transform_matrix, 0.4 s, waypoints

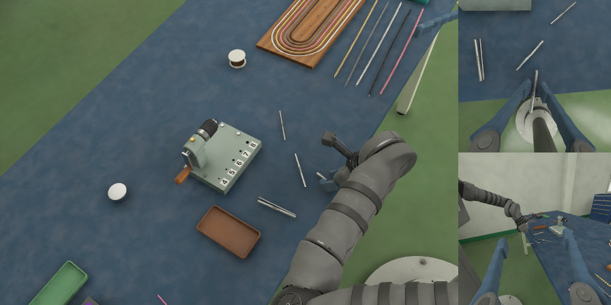R 355 -243 231, 33 94 -7, 94 -32 9, 124. L 446 63 23, 42 -9 -90, -23 -97 0, 17. Camera 280 534 918, 40 -38 -83, -81 -57 -12
right matrix: -0.065 0.941 0.331 0.355 0.096 -0.325 0.941 -0.243 0.993 0.093 -0.070 0.231; gripper: 0.124
left matrix: 0.879 -0.225 0.421 0.446 -0.205 -0.974 -0.094 0.063 0.431 -0.004 -0.902 0.023; gripper: 0.017

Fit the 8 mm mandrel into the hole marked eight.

right matrix: -0.065 0.941 0.331 0.355 0.097 -0.324 0.941 -0.243 0.993 0.093 -0.070 0.231
left matrix: 0.864 -0.216 0.454 0.407 -0.191 -0.976 -0.101 0.070 0.466 0.001 -0.885 0.012
